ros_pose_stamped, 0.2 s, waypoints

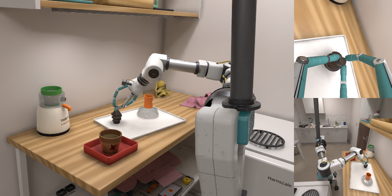R 634 -401 88, 66 0 -75, 38 -87 33, 16, tips 0 -16 199, 10 6 198, -13 9 199. Base. Camera -52 649 533, 42 -86 -30, -89 -46 6
pose: {position: {x: 0.6341, y: -0.4005, z: 0.0882}, orientation: {x: 0.903, y: 0.243, z: 0.344, w: 0.090}}
gripper: {position: 0.0164}
thumb: {thumb_x: 0.0000, thumb_y: -0.0160, thumb_z: 0.1987}
index: {index_x: 0.0103, index_y: 0.0063, index_z: 0.1979}
middle: {middle_x: -0.0128, middle_y: 0.0090, middle_z: 0.1990}
base: {forward: 0.0000, left: 0.0000, turn_left: 0.000}

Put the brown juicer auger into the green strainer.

pose: {position: {x: 0.6346, y: -0.4001, z: 0.0971}, orientation: {x: 0.903, y: 0.243, z: 0.344, w: 0.090}}
gripper: {position: 0.0011}
thumb: {thumb_x: 0.0000, thumb_y: -0.0083, thumb_z: 0.1968}
index: {index_x: 0.0049, index_y: 0.0029, index_z: 0.1962}
middle: {middle_x: -0.0046, middle_y: 0.0010, middle_z: 0.1957}
base: {forward: -0.0001, left: 0.0001, turn_left: 0.000}
